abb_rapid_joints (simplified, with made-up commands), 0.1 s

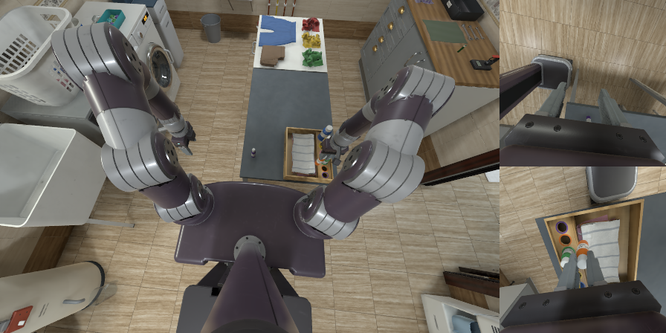R joints 24 24 42 98 2 16 -25, 362 -319 986, -1 1 -100, 0 100 1, 19. L joints 23 14 32 118 0 16 -113, 325 302 1052, 0 0 -100, 100 -1 0, 60. Torso joints 862. Base. Camera -2 5 1712, 36 3 -93, 9 -100 0
T_ROB_R: MoveAbsJ [23.7,24.2,42.3,98.1,1.5,16.0,-25.2], v10, fine, tool0;
T_ROB_R: g_MoveTo 18.5;
T_ROB_L: MoveAbsJ [23.1,13.9,31.9,117.6,-0.4,16.4,-113.1], v10, fine, tool0;
T_ROB_L: g_MoveTo 60.5;
Set_torso [862.0];
Set_base [0.0,0.0,0.0];

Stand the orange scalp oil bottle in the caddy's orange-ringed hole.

T_ROB_R: MoveAbsJ [27.2,24.9,41.8,97.1,-0.2,16.6,-27.0], v150, fine, tool0;
T_ROB_R: g_MoveTo 15.9;
T_ROB_L: MoveAbsJ [23.1,13.9,31.9,117.6,-0.6,16.4,-112.9], v10, fine, tool0;
Set_base [0.0,0.2,0.0];
